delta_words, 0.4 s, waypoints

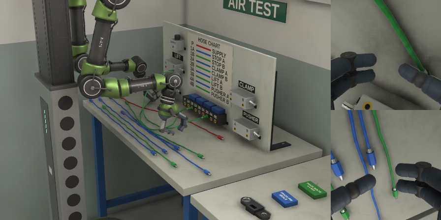R 43 850 1980, 35 94 5, 83 -33 45, 24, tips 0 -21 129, 12 20 131, -12 20 131. L -66 906 2561, 53 84 -9, -45 37 81, 27, tips 0 24 132, 12 -20 131, -12 -20 131. Base. Camera 1776, 0 35 94, 100 1 0

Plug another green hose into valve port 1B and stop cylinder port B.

R right 0 close 1t500500500i500500500m500501500 L left 10 up 47 away 8 tipnear 4 ccw 23 tipleft 16 close 3t500497498i500500500m500500501 B500500500
